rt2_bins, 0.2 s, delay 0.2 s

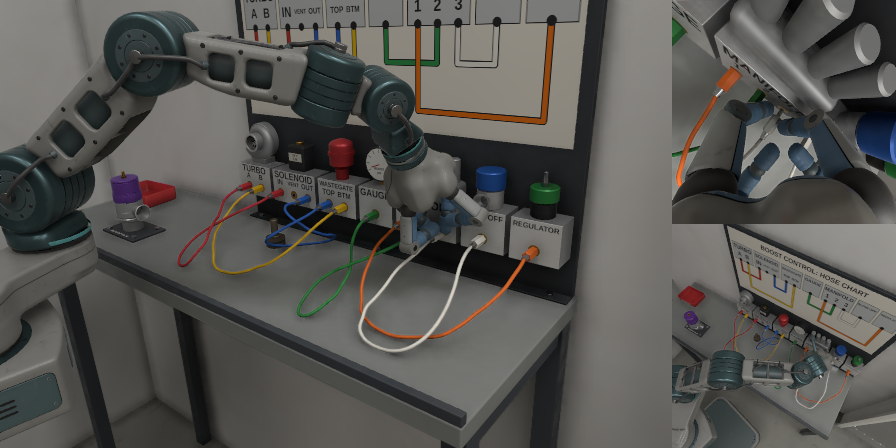R 692 -230 98, 54 4 -84, 13 -99 4, 33, tips 0 -32 162, 1 0 151, 0 20 124, -21 0 124. Base. Camera 63 -770 431, 57 74 -36, 78 -63 -5

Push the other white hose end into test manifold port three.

0 123 127 127 127 130 132 190 128 126 126 128 128 128 128 128 128 128 128 128 128 128 128
